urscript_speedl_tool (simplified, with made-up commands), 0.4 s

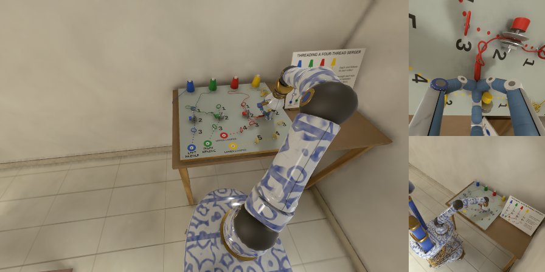R 335 555 588, -2 99 15, 13 -15 98, 0, tips 0 -8 133, 6 4 133, -6 4 133. Base. Head -6 51. Camera 1366, 0 78 62, 100 0 0

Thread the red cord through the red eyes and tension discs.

speedl(in_tool([0.028, 0.014, -0.014, -0.23, -0.07, -0.53]), a=5)
rq_move(255)
set_thumb([0.000, 0.000, 0.000])
set_index([0.000, 0.000, 0.000])
set_middle([0.000, 0.000, 0.000])
set_base([0.000, 0.000, 0.000])
set_head([0.00, 0.00])
